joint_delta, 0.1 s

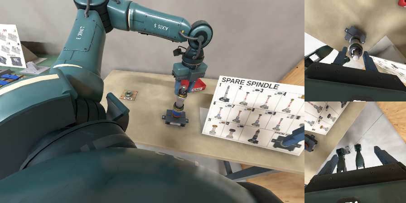R joints 109 44 -89 114 -71 98 -109, 387 -154 275, 0 0 -100, 0 -100 0, 110. L joints 126 47 -120 111 -69 80 115, 419 211 224, 0 0 -100, 85 -52 0, 50. Torso joints 340. Base. Head 46 46. Camera 85 58 509, 48 50 -72, 72 -69 0

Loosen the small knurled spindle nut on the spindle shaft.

R499500500500499500500500 L474511533501484518212500 B500500500
